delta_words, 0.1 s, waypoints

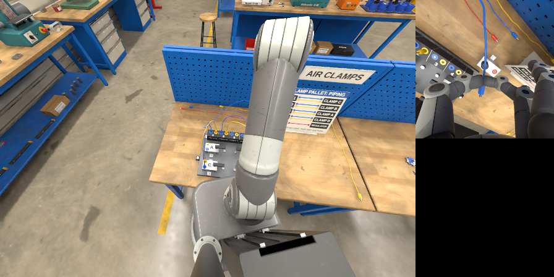R 317 660 625, 2 100 3, 87 -3 49, 0, tips 0 -13 158, 30 93 177, 0 6 161, -30 93 177. Base. Camera 890, 0 85 52, 100 0 0

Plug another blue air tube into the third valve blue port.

R left 80 up 60 away 40 tipaway 10 ccw 1 tipleft 5 open 1t500514491i500499501m500477484r500500500 B500500500
